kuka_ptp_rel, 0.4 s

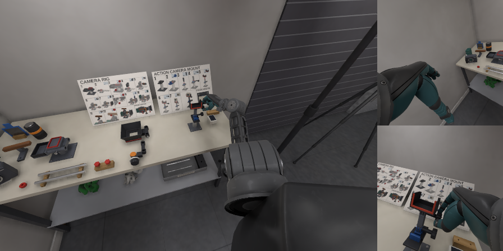R joints -16 10 93 110 57 -62 -11, 126 -777 1014, 55 -21 -81, 31 -84 43, 9, tips 15 30 124, 16 63 125, 6 45 63, -10 43 56. L joints 79 24 -47 93 47 -94 48, 632 81 1276, 13 -15 -98, -99 5 -14, 96, tips 15 12 123, 21 -106 124, 4 -106 125, -13 -107 122. Torso joints 405. Base. Head -86 46. Camera 166 -80 1571, 5 -69 -72, -100 -7 0

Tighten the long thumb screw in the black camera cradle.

R: PTP_REL {A1 -1.06, A2 1.96, A3 -0.31, A4 -0.70, A5 -1.41, A6 -3.17, A7 3.53}
R: GRIP(0.0)
